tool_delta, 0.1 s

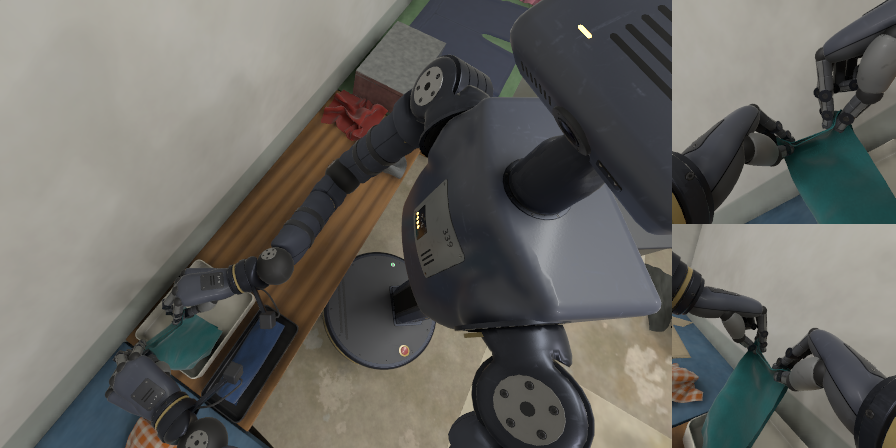R -274 644 57, -62 69 -37, -74 -67 -3, 0, tips 14 37 126, 24 48 125, 5 50 127, -10 43 56, -22 41 51. L -329 644 -8, -55 74 39, 60 67 -43, 0, tips 16 -42 125, 24 -53 127, 3 -48 125, -10 -43 56, -22 -42 51. Base. Camera 876, 6 92 38, 100 -7 0

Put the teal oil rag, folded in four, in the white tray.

R486502511502500501500t503527489i496490495m499487492r500500500l500500500 L498497515498500500500t501477490i496514494m502509494r500500500l500500500 B500500500
